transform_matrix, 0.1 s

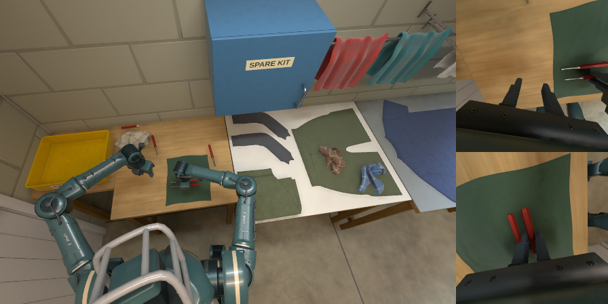R 477 -16 31, 0 0 -100, -100 -2 0, 14. L 515 176 124, -1 1 -100, -32 -95 0, 41. Base. Camera 80 -176 1080, 49 -6 -87, -8 -100 2
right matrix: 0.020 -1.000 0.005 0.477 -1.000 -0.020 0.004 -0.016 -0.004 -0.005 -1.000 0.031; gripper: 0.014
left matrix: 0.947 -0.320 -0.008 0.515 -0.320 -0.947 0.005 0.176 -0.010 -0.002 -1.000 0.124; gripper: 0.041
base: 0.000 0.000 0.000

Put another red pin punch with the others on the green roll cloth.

right matrix: 0.020 -1.000 0.005 0.476 -1.000 -0.020 0.004 -0.016 -0.004 -0.005 -1.000 0.021; gripper: 0.009
left matrix: 0.947 -0.320 -0.008 0.516 -0.320 -0.947 0.006 0.176 -0.010 -0.003 -1.000 0.124
